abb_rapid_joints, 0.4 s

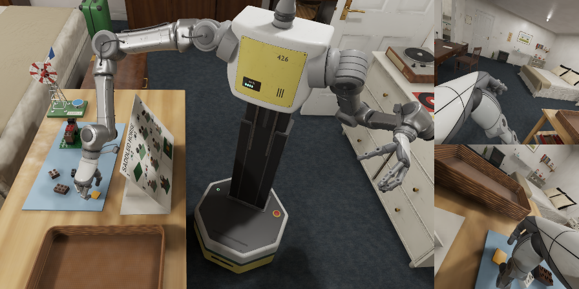R joints 27 76 -77 92 7 -15 81, 544 -492 39, 0 0 -100, 99 13 0, 26, tips 15 21 122, 17 80 123, 7 47 80, -11 43 71. L joints -37 13 65 137 -87 76 -157, 248 405 359, 50 -63 -59, -81 -59 -6, 104, tips 9 10 133, 25 -112 135, 6 -113 135, -11 -113 131. Torso joints 862. Camera 1012 177 1066, -65 -24 -72, -41 91 7
T_ROB_R: MoveAbsJ [27.0,76.4,-76.6,92.4,7.4,-14.8,80.8], vmax, fine, tool0;
T_ROB_R: g_MoveTo 26.4;
T_ROB_R: Set_thumb [14.9,21.2,122.2];
T_ROB_R: Set_index [16.6,80.5,123.2];
T_ROB_R: Set_middle [6.9,47.0,79.7];
T_ROB_R: Set_ring [-10.6,43.5,71.1];
T_ROB_L: MoveAbsJ [-37.0,13.0,65.3,137.3,-86.9,75.7,-156.9], vmax, fine, tool0;
T_ROB_L: g_MoveTo 103.7;
T_ROB_L: Set_thumb [8.8,9.9,133.1];
T_ROB_L: Set_index [24.9,-112.4,134.9];
T_ROB_L: Set_middle [6.5,-112.6,135.3];
T_ROB_L: Set_ring [-11.4,-113.2,131.3];
Set_torso [862.4];

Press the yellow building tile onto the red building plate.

T_ROB_R: MoveAbsJ [24.7,73.3,-74.6,88.1,6.1,-12.6,80.1], vmax, fine, tool0;
T_ROB_R: g_MoveTo 26.8;
T_ROB_R: Set_thumb [15.1,21.0,122.2];
T_ROB_R: Set_index [16.2,80.8,123.7];
T_ROB_R: Set_middle [7.0,47.0,79.2];
T_ROB_R: Set_ring [-10.6,43.5,71.2];
T_ROB_L: MoveAbsJ [-36.9,13.0,65.3,137.3,-86.9,75.7,-156.9], vmax, fine, tool0;
